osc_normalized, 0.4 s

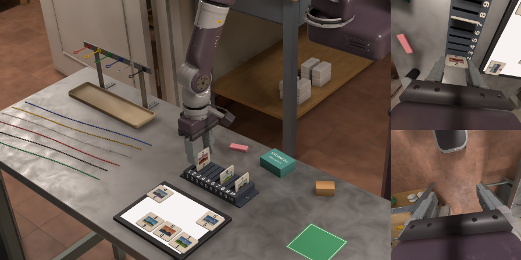R 350 11 284, 0 0 -100, 0 100 0, 94. L 157 605 67, 0 -1 -100, 0 100 -1, 50. Camera -785 1543 1043, 59 -58 -56, -73 -68 -7

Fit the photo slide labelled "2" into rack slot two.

[0.000, 0.000, 0.000, 0.000, 0.000, 0.000, -1.00, -0.003, 0.003, -0.034, 0.000, 0.000, 0.000, 0.03]
